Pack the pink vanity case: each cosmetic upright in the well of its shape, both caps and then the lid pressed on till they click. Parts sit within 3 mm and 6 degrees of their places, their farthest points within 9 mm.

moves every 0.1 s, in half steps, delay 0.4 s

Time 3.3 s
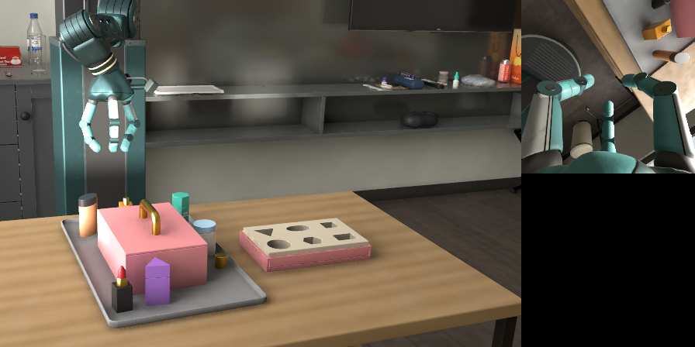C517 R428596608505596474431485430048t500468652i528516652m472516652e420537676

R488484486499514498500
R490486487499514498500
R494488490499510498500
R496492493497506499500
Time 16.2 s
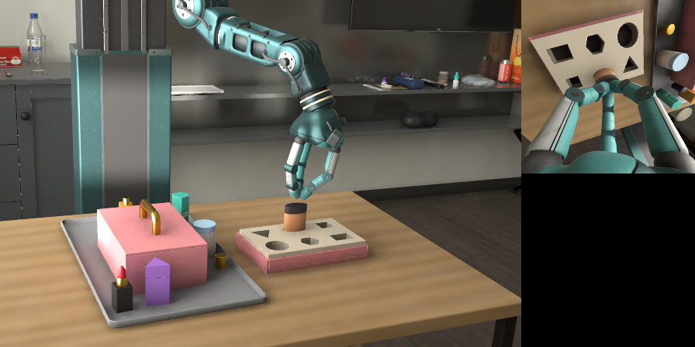C517 R525601559479597489407483531001t500494653i509505653m491505653e472523613

R479500496500492500500t500474501i520512500m480512500
R465500490498488501500t500472500i524514500m476514500
R453500485499484503500t500480499
R442498482499480503500
R436498481499478503500
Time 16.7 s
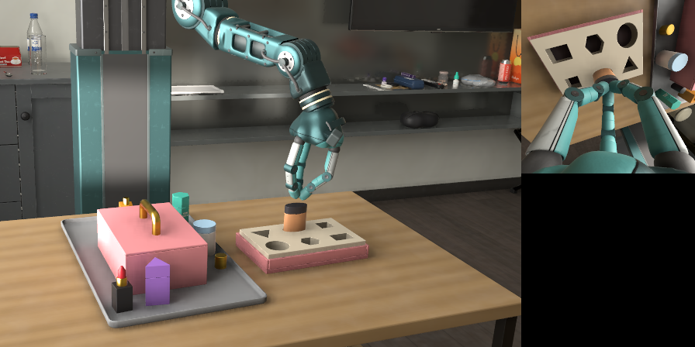C517 R524601559479597489406483530004t500491653i510506652m491505653e472523613

R434500480497476504500
R434500480497476504500
R434500480498476505500
R434500480500476504500
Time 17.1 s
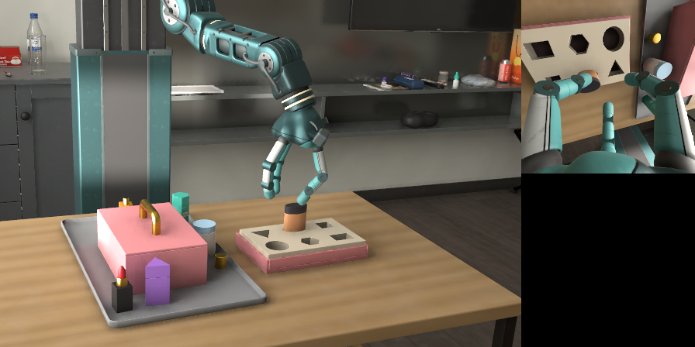C517 R515601556479597486404482520058t500463653i532519653m468519653e465527614

R434500480499476503500
R439502481499478503500
R445506483497480504500
R455512486497484504500
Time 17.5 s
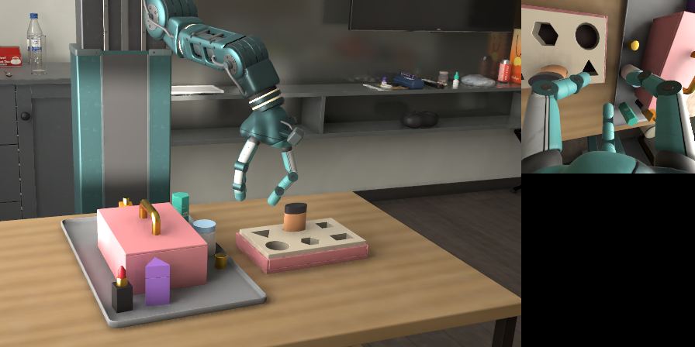C517 R500600552479596481402480502060t500462653i534519653m467519653e457530616

R467520491499490503500
R480526493501494502500
R491526496
R499520498
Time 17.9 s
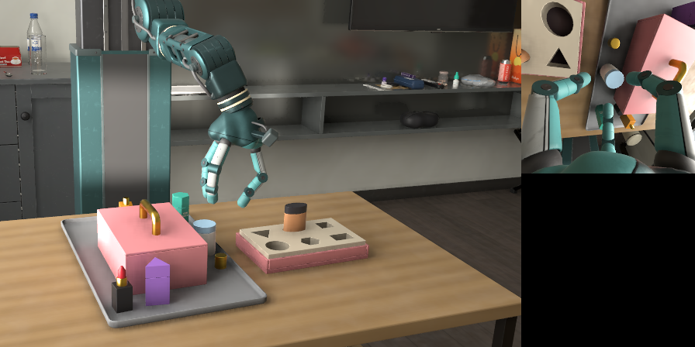C517 R487601548481595477403478486060t500462653i534519653m467519653e451531617

R499512498
R500506500
R500502500
hold
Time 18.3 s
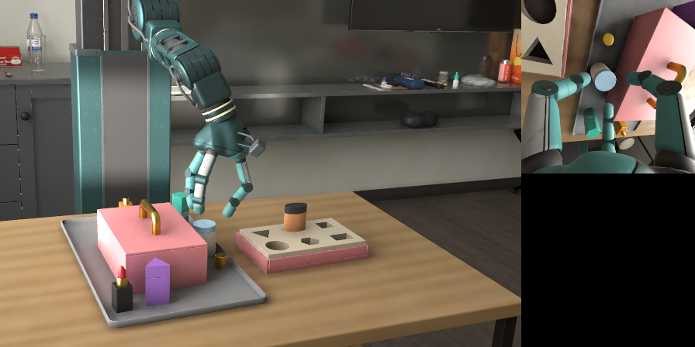C517 R482606546481595476405477481060t500462653i534519653m467519653e450531615

hold
hold
hold
Re499512503
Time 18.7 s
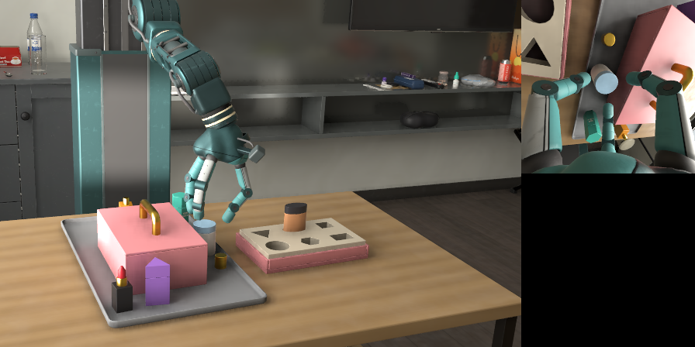C517 R482608546481595476405477481060t500462653i534519653m467519653e450531615

R500498500e498520505
Re497526506
Re498528505
Re498534505
Re498536505
Re498540505
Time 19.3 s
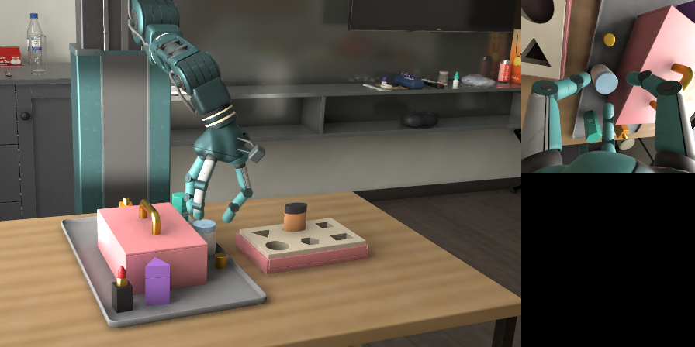C517 R482607546481595476405477481060t500462653i534519653m467519653e450533615

Re499542503
Re499542503
Re500542500
Re502542499
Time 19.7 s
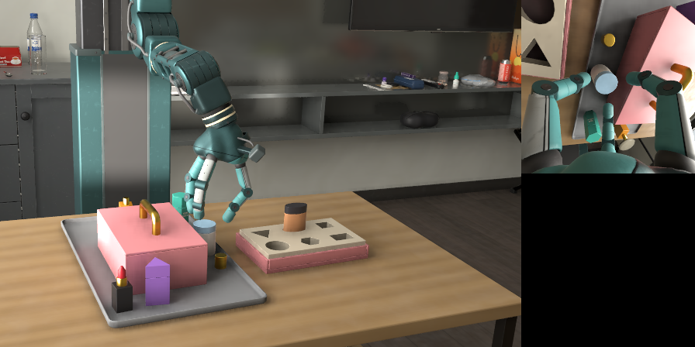C517 R482607546482595476405477481060t500462653i534519653m467519653e449540617

Re501542497
Re503540496
Re502540495
Re503540494
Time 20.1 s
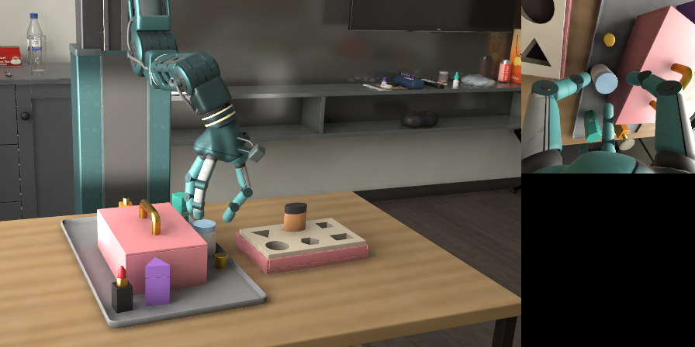C517 R482608546481595476405477481060t500462653i534519653m467519653e449549617

Re503538494
Re503534494
Re503528494
Re503522494
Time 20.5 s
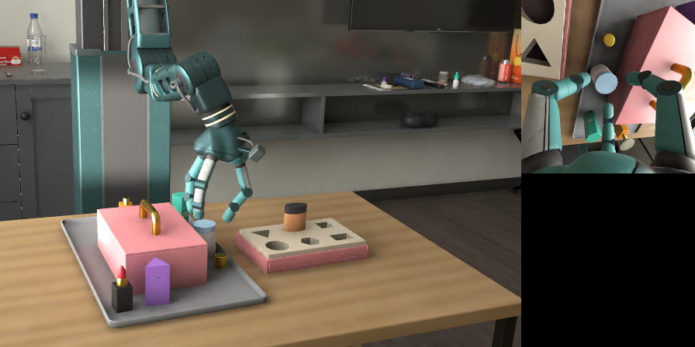C517 R482607546481595476405477481060t500462653i534519653m467519653e449558617

R500502500e503516496
Re501512497
hold
hold
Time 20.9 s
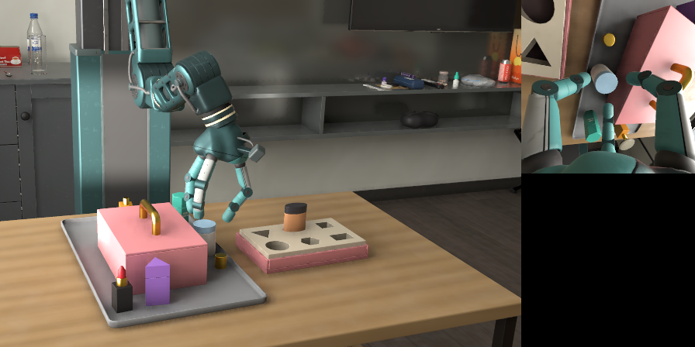C517 R482607546481595476405477481060t500462653i534519653m467519653e450565615

hold
hold
R499506498
R499512498
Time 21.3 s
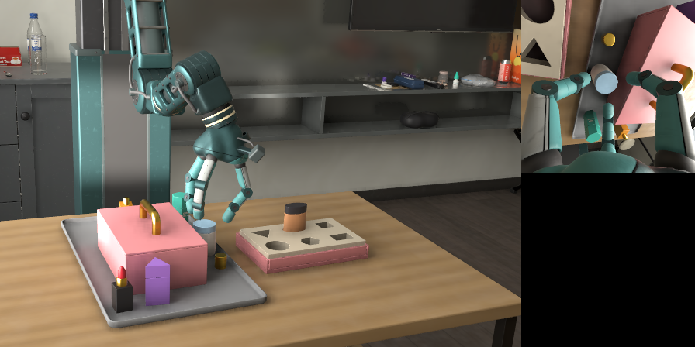C517 R482608546481595476405477481060t500462653i534519653m467519653e450568614

R496520497
R496526497t500503500i498499500m503498500
R496528497t500505500i496497500m505497500
R498524497t500505500
R499516498t500505500i496497500m505497500
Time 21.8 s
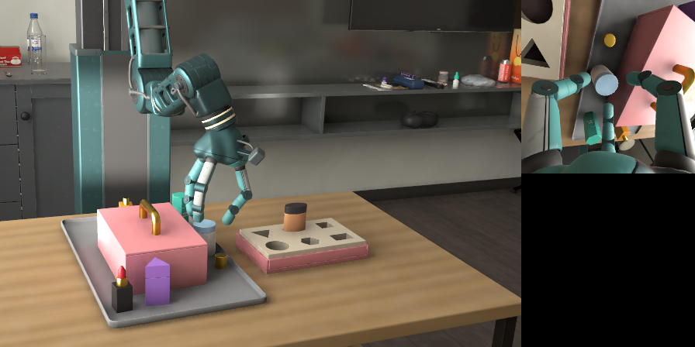C517 R482609546481595476405477481060t500462653i534519653m467519653e450568615

R500510500t500505500i496497500m505497500
Rt500505500i496497500m505497500
R500502500t500505500i496497500m505497500
Rt500505500i496497500m505497500
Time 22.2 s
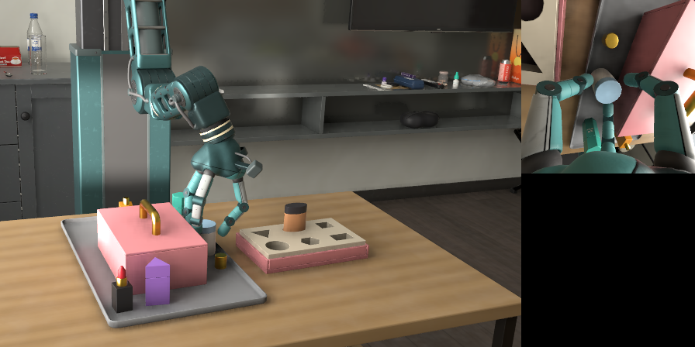C517 R481615545481595476405476481051t500467653i530517652m471517653e449568615

Rt500500499i496497500m501500500
Rt500504498i496498498m505497497
Rt500508497i491495496m511494495
Rt500509497i491495496m512493495
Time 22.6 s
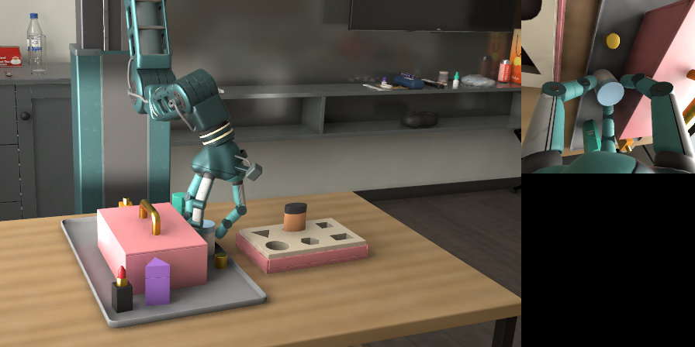C517 R481615545481595476405477481040t500473653i525514653m476514653e449568615

hold
R500498500
R500492500
R500480500m510494496
R500466500
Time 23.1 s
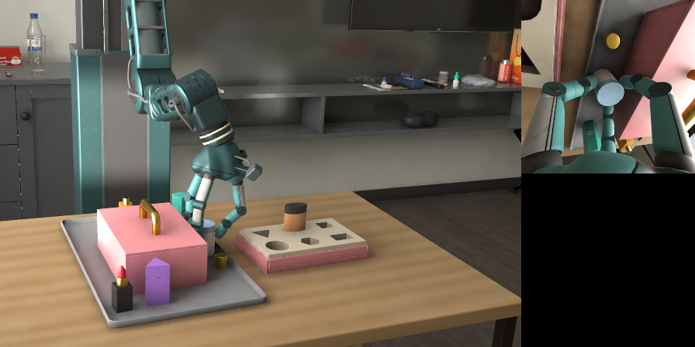C517 R481615545481595476405477481037t500473652i524514652m477513652e449568615

R500456500
R500460500t500509497i490494496m512493495
R500472500t500511496i489493495m513492494
R500488500t500512496i488493495m514491494
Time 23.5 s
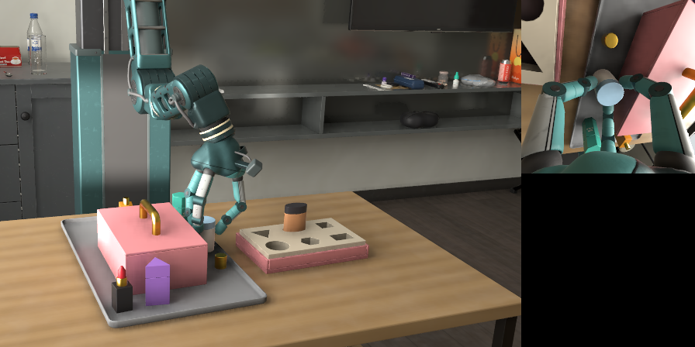C517 R481613545481595476405477481037t500473652i524514652m477513652e449568615

Rm514491494
Rt500511496i488493495m514491494
Rm514491494
hold
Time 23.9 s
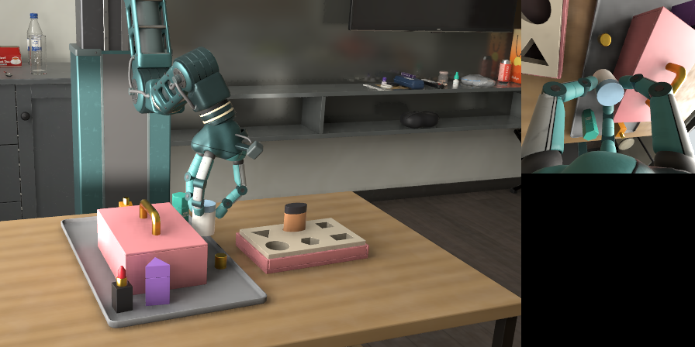C517 R481606545481595476405477481037t500474652i523513652m477513652e450568614

R506498499500504500500
R516496496500508500500
R531494494500518500500
R543494492500526500500
R556492489501532497500
R563490485501536497500
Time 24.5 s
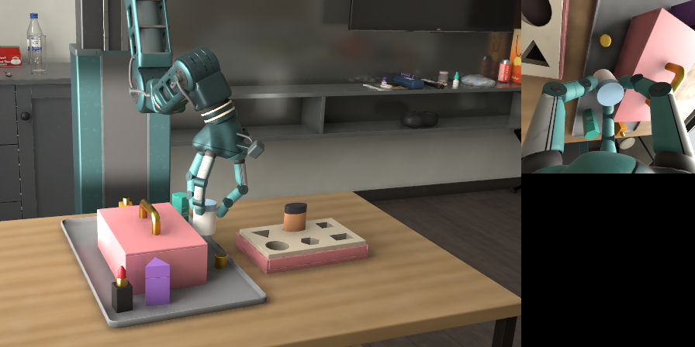C517 R482605545481595476404477483036t500474652i523513652m477513652e450567613

R565490484501538497500
R566490486501538497500m514490493
R564488487501538497500m514490493
R563490485501538497500m514490494
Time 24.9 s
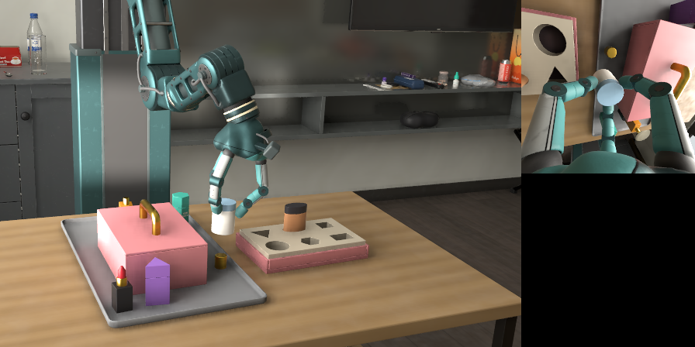C517 R492604543477596481403477502036t500474652i523513652m477513652e455565610

R557494487501534497500m514490494
R545502491501526497500m514490494
R531510494499518498500m514490493
R517514497500510500500t500510496i490494496m512491494
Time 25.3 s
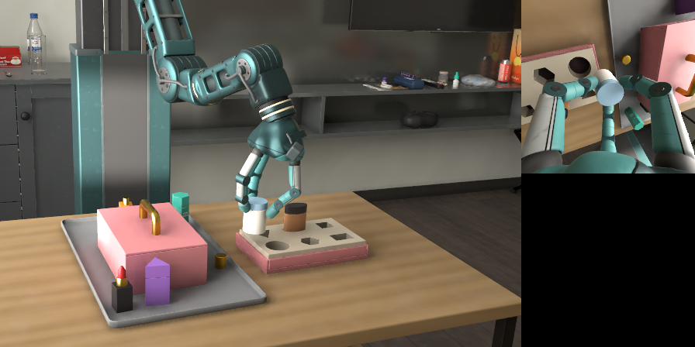C517 R506602540474596489407478530036t500474652i523513652m477513652e465559604

R506514499500504500500t500508497i492495497m510492495
R502510499m510492495
Rt500510496i490494496m512491494
Rt500511496i489493496m513490494
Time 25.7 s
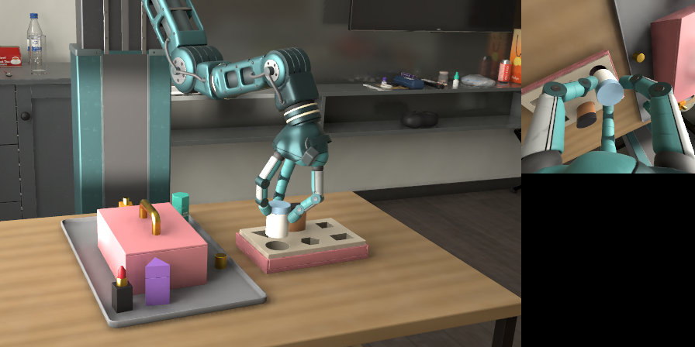C517 R515603538473596494414479546036t500474652i523513652m477513652e472553600

Ri488493495m514490493
Rm514490493
Rm514490493
R498502501502500499500m513490494
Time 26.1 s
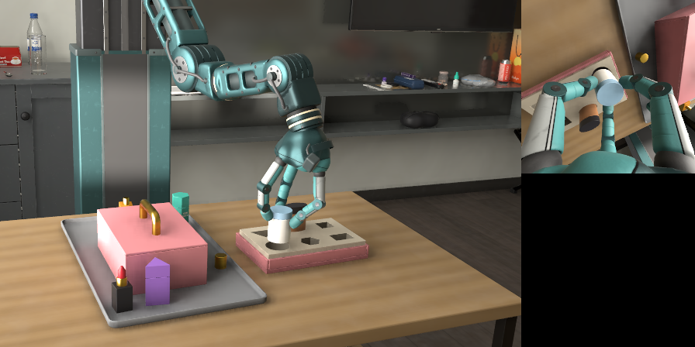C517 R515605538473596495414479547036t500474652i523513652m477513652e473553600

R497504499m513490494
R497508499m513490494
R498512501501500497500m513490494
R498514501m513490494
R500512500m513490494
R500510500m513490494
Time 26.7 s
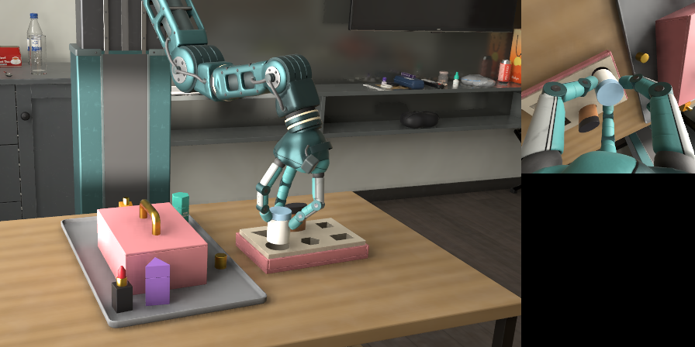C517 R515606538474596495414479546036t500474652i523513652m477513652e473553600

R500506500t500512496m513490494
Rm513490494
Rm513490494
Rm513489493
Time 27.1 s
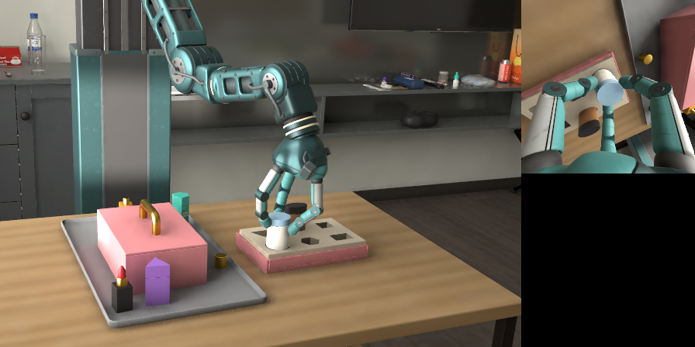C517 R515608538475597496414480546036t500474652i523513652m477513652e472553600

Rm513489493
R500500500m513489493
R500504500m513489493
R500510500m513489493
R500518500m513489494
R498524501m513489494
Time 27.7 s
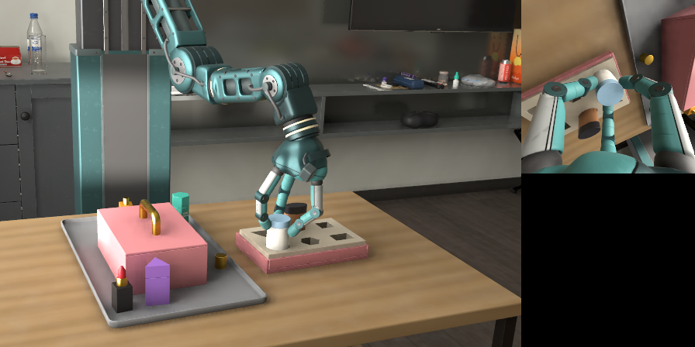C517 R515609538475597496414480546036t500474653i523513652m477513652e472553600

R500520500m513489494
R500514500t500509497i491494497m510492496
Rt500503499i497498499m503497499
Rt500499500i501500500m499500500
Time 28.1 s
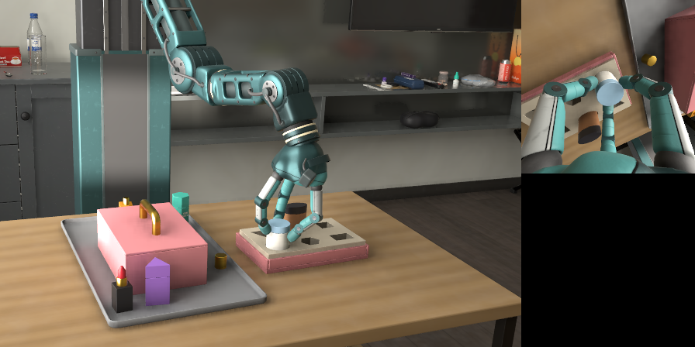C517 R515612538475597496414480546036t500474653i523513652m477513652e472553600

R500498500t500499500i501501500
Rt500498500i501501500m499501500
Rt500498500i502501500m498501500
Rt500495500i504502500m495503500
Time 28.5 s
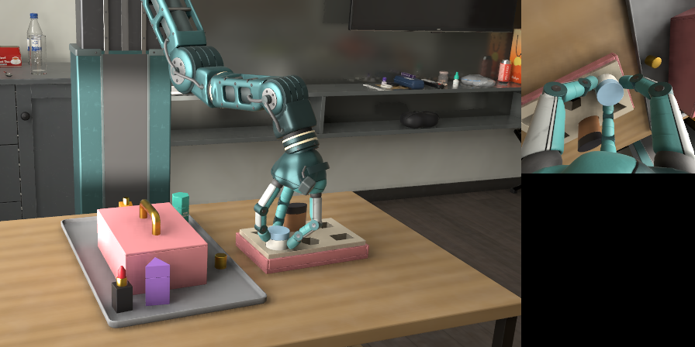C517 R515614538475597496414480546039t500473653i524514652m476514653e472553600

Ri504502500m496502499
Ri502501500
R500498500
R500494500
R500484500
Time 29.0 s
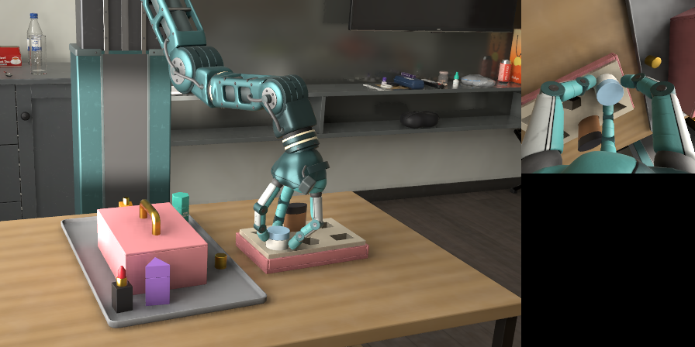C517 R515614538475597496414480546045t500470653i527515652m473515653e472553600

R498470501
R497458502
R487452505500504500500
R472454511499510498500t500502499i499499500m502499500
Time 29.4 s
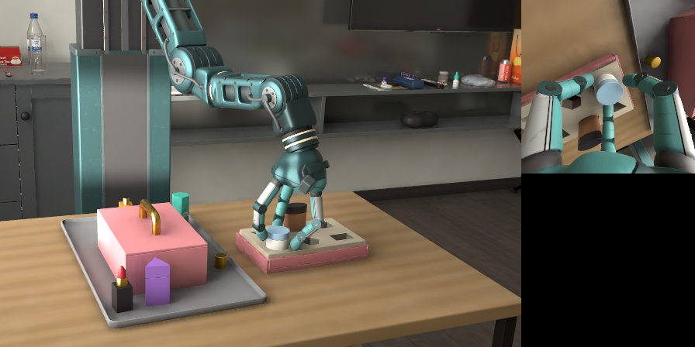C517 R515614538475597496414480546050t500467653i529517652m471517652e472553600

R448466522497516495500t500504498i497498499m503498499
R430480530496522493500t500501500i499499500m501499500
R413492537495528491500t500502499i497498499m503498499
R403498540493530492500t500506499i493496498m507496498
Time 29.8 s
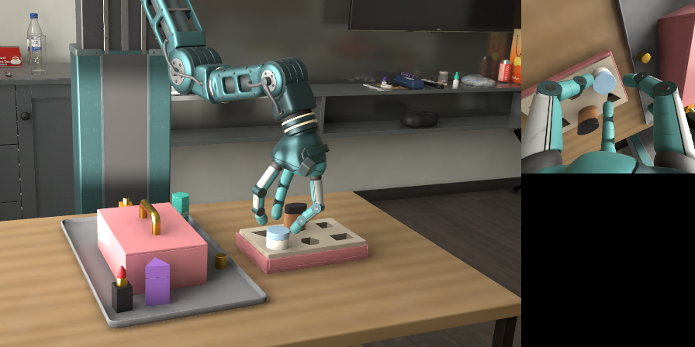C517 R513605539475597496414480547050t500467653i529517652m471517652e471554601

R400500542493532492500t500499501i501500501m500500501
R402500541495532491500t500497501
R402500541495532491500
R400500542493532492500
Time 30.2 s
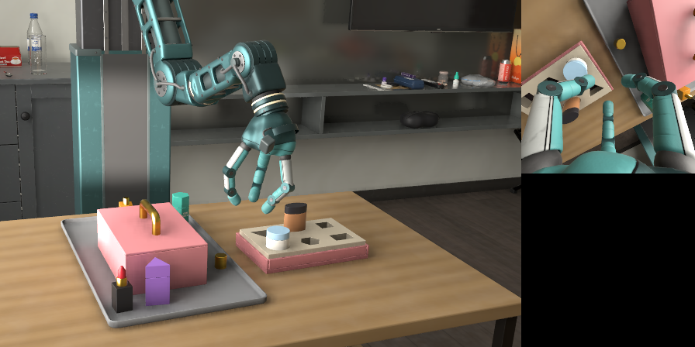C517 R500600545480598496422487561045t500469652i527515652m473516652e461563609

R400500542493532492500
R402502541492530491500
R403502543495530491500
R406504541495530491500
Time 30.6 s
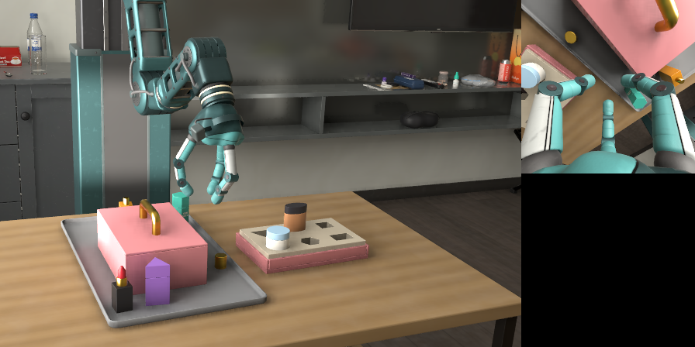C517 R479600554486599495437495578045t500469652i527515652m474515652e448571623

R420512533494526494500
R437522526495520496500
R461528517498512497500
R480530509499506498500
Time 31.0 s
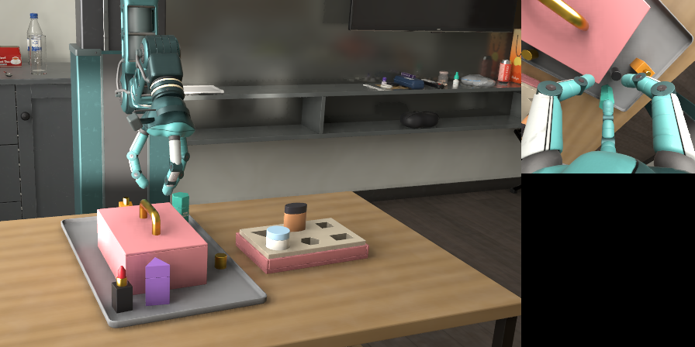C517 R457600563493599493457503590046t500468652i527516653m473515653e438574640

R492524502
R497514499
R500506500
R500502500
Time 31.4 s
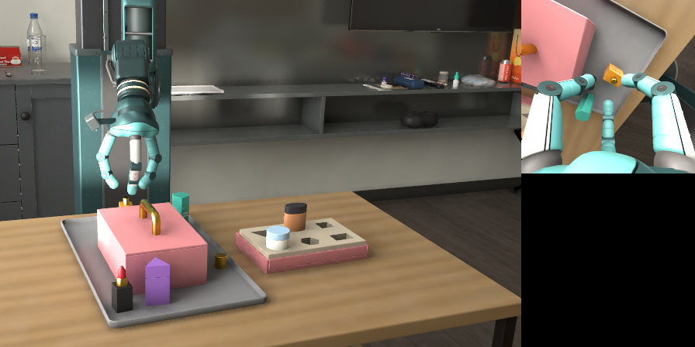C517 R444604569496599490471508595046t500468652i527516653m473515653e436573652

hold
hold
R500508500
R500518500t500502500i497498500m503498500
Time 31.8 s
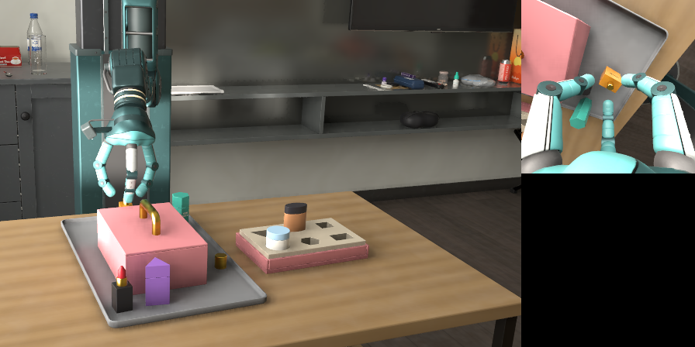C517 R443608569496599490472508596046t500468652i527516653m473515653e436573654

R498528501t500505500i495497500m505497500
R499530498
R499526498500502500500t500505500i495497500m505497500
R500516500t500505500i495497500m505497500
R500508500t500505500i495497500m505497500
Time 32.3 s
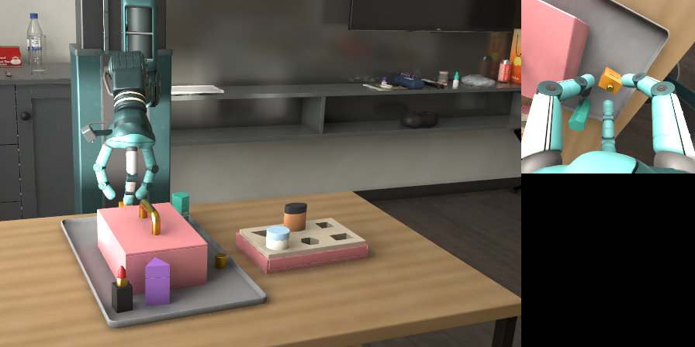C517 R443610569496599490472508596045t500469652i527515653m474515653e436573655

Rt500505500i495497500m505497500
Rt500505500i500500499m500500499
Rt500502499i496498498m504498498
Rt500505497i490494495m510494495
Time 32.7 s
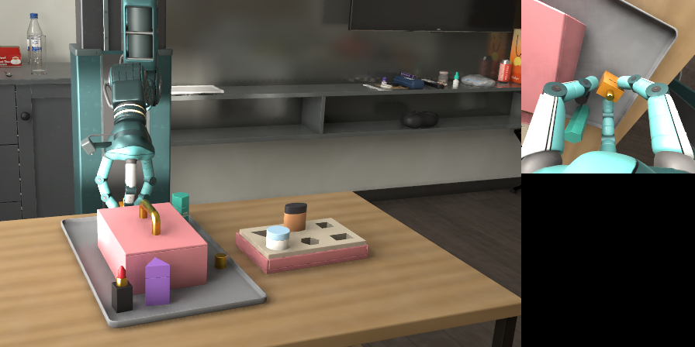C517 R442615569496599490473508596031t500475652i520512653m480512653e436573656

Rt500508496i485491493m515491493
Rt500509496i485491493m515491493
hold
R500498500
R500492500
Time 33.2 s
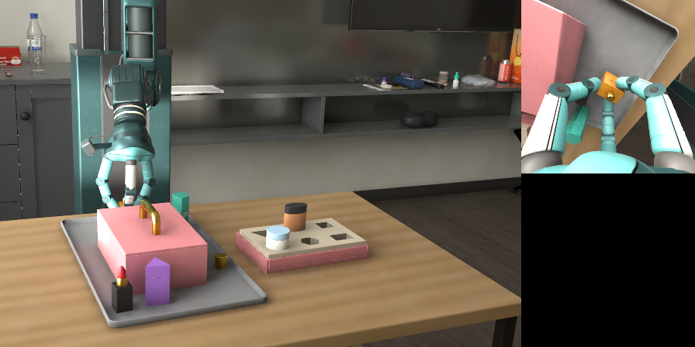C517 R442615569496599490473508596026t500479652i519511653m482510652e436573656

R500480500
R500466500
R500456500
R500460500
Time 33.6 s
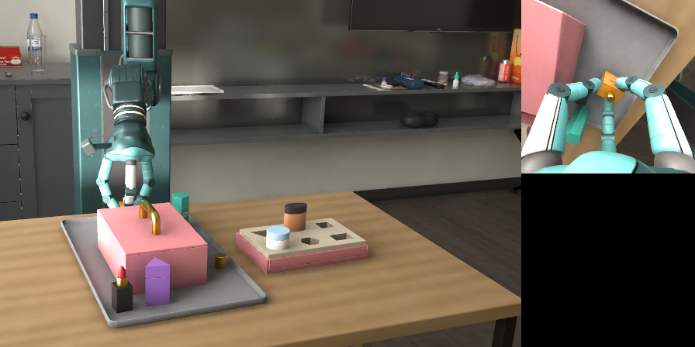C517 R442615569496599490473508596024t500480651i518510652m483510652e436573656

R500472500
R500486500
hold
hold
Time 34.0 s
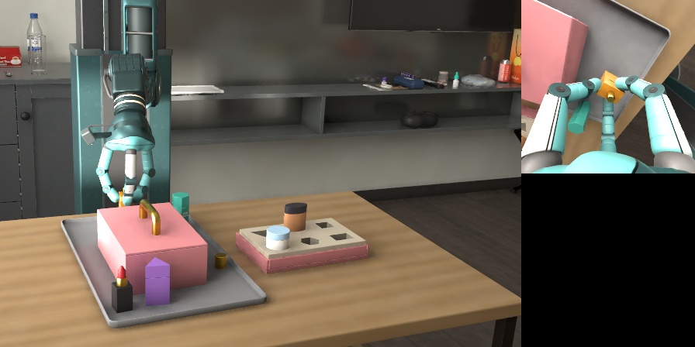C517 R442609569496599490473508596024t500480651i518510652m482510652e436573654

hold
R500492500i485492493m515493493
R500484500i485493493m515493493
R502470499i485493492m515493492
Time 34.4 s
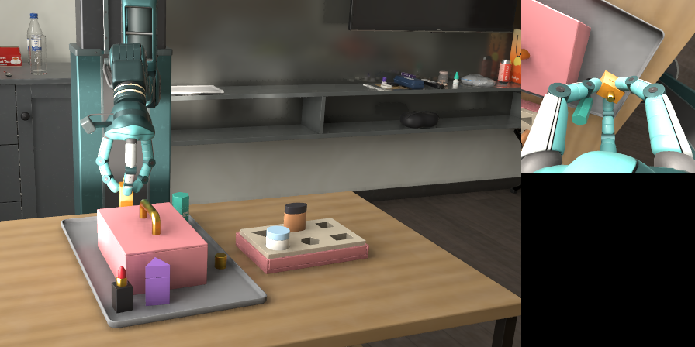C517 R442605569496599490473508596024t500480651i518510652m482510652e437573653

R503458498500498500500i485493492m515493492
R514452497501492502500i485493493m515493493
R528456496501486502500i485493493m515493493
R544470493500478500500i485493493m515493493
R559482490502470499500i485493493m515493493
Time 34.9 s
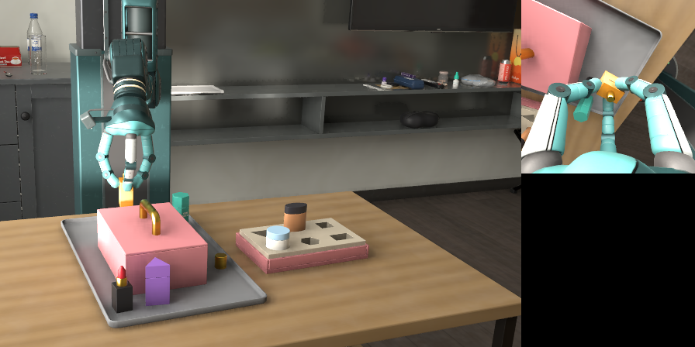C517 R443602569496599490473508596024t500480651i518510652m482510652e437574652

R569490489503466501500i485493493m515493493
R576494488501464502500i485493493m516493493
R577496489502464499500i485493493m516493493
R577498489502464499500i485493493m516493492
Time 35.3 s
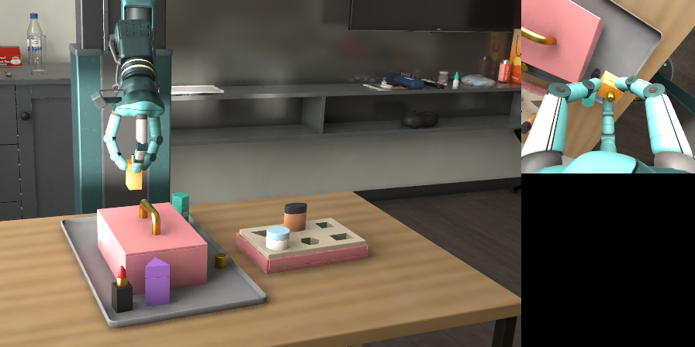C517 R448593568496599490463508593024t500480651i518510652m483510652e437574645

R576496488502464499500i484493493m516493492
R576496488502462499500i484493493m516493492
R576496488502462499500i484493493m516493492
R574496489500464500500i484493492m516494492
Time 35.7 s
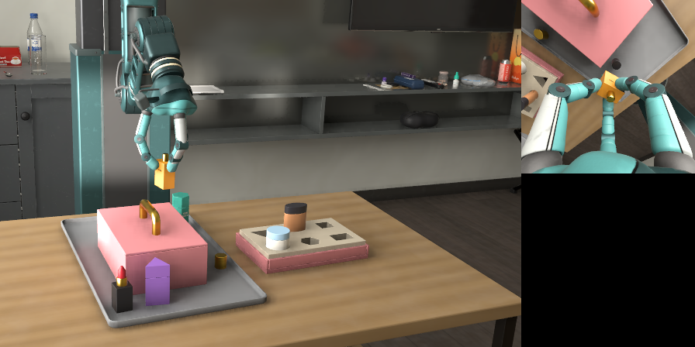C517 R464592566498600491441506580024t500480651i518510652m483510653e439574637

R574494489499464498500i484493492m516494492
R576494488501464497500i484494492m516494492
R576496488502464499500i484494492m516494492
R576496488502462499500i484494493m516494493
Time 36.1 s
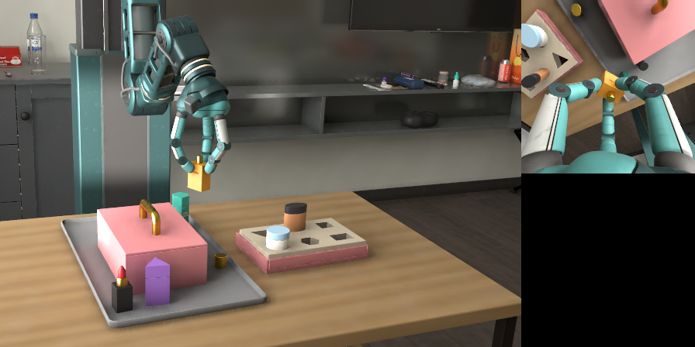C517 R480591563500600492421505561024t500480651i518510653m483510653e444572628

R577496489502462499500i485494493m516494492
R577496489500464500500i484494493m516494492
R575496490500464500500i484494493m516494492
R574494489502464499500i484494493m516494492
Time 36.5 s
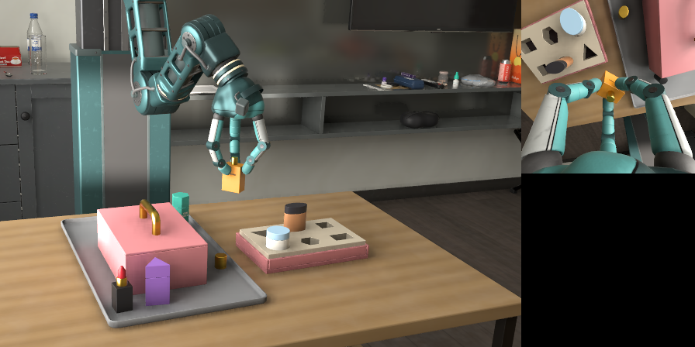C517 R496590561502600492408505538024t500480651i518510652m483510652e451569620

R575494486502464499500i484494492m516494492
R576496488500464500500i484494492m516494492
R576496488500462500500i484494492m516494492
R574496489502462499500i484494493m516494492
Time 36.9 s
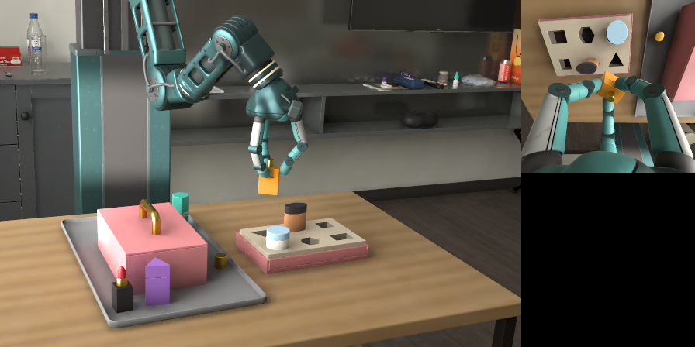C517 R513590558503600494401504511024t500480651i518510652m483510652e460564611

R569498489502466499500i484494493m516494492
R566506491502470499500i484494493m516494492
R552522491499476498500i484494492m516494492
R536538494499482498500t500507497i484494492m516494492
